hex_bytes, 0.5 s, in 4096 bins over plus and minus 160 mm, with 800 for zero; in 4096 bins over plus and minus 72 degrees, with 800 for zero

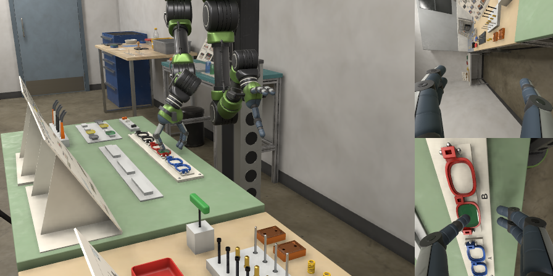R -139 509 1554, -1 100 0, 90 1 43, 47, tips 0 -33 145, 12 31 147, -12 31 147. L 171 342 1347, 24 31 -92, -8 95 30, 126, tips 0 75 145, 12 -74 147, -12 -74 147. Base. Camera 1429, -1 30 95, 100 2 0

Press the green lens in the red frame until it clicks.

80B8038757FE7F27F2A2F80080880C8008008008008008007F67FD7F78008008000008008008008008008008008008008017FC7FF
